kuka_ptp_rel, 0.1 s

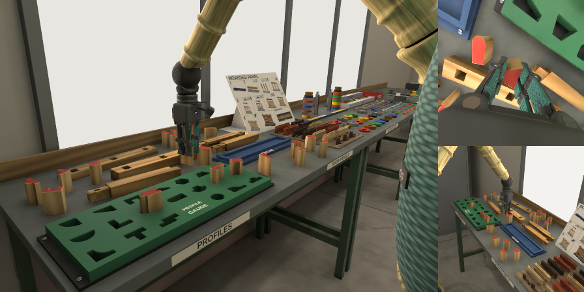R joints 139 -4 -11 104 16 -37 -12, 744 -286 65, 0 0 -100, 12 99 0, 24. Torso joints 549. Base. Camera 300 518 354, 37 -88 -29, -92 -39 1

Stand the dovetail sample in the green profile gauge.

PTP_REL {A1 1.78, A2 -0.38, A3 -0.13, A4 -0.07, A5 -0.26, A6 -1.86, A7 -0.67}
GRIP(14.4)
SET_torso({t1 -0.9})
